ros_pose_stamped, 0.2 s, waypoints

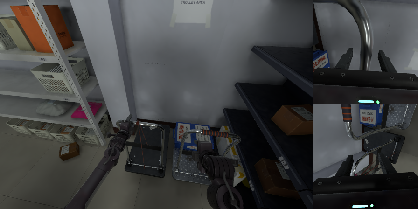R 451 -189 871, 70 0 -71, -71 0 -70, 60. L 704 171 797, 97 -15 -17, 17 -3 99, 60. Base. Head 0 40. Camera 139 0 1416, 76 0 -65, 0 -100 0
right_pose: {position: {x: 0.4511, y: -0.1890, z: 0.8714}, orientation: {x: -0.653, y: 0.655, z: -0.268, w: 0.270}}
right_gripper: {position: 0.0597}
left_pose: {position: {x: 0.7037, y: 0.1707, z: 0.7973}, orientation: {x: 0.582, y: 0.496, z: 0.420, w: 0.489}}
left_gripper: {position: 0.0597}
base: {forward: 0.0000, left: 0.0000, turn_left: 0.000}
head: {pan: -0.001, tilt: 0.702}

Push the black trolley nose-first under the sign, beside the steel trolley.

right_pose: {position: {x: 0.4512, y: -0.1891, z: 0.8714}, orientation: {x: -0.653, y: 0.655, z: -0.268, w: 0.270}}
left_pose: {position: {x: 0.6828, y: 0.1736, z: 0.8022}, orientation: {x: 0.582, y: 0.496, z: 0.420, w: 0.489}}
base: {forward: -0.0001, left: 0.0001, turn_left: 0.000}
